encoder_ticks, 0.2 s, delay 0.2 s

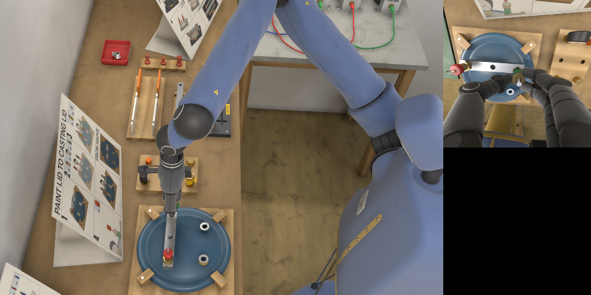R joints 130 16 -114 109 -66 32 -99, 669 31 154, 0 0 -100, 19 -98 0, 15, tips 0 -20 175, 15 17 178, -15 17 178. Torso joints 500. Base. Camera 467 826 1389, 6 -63 -77, -98 -19 7
3529,2233,747,3291,1298,2411,917,15,0,-20,175,15,17,178,-15,17,178,500,0,0,2048

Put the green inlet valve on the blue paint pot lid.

3510,2232,743,3300,1306,2387,927,1,0,6,162,15,-4,169,-15,-5,168,500,0,0,2048
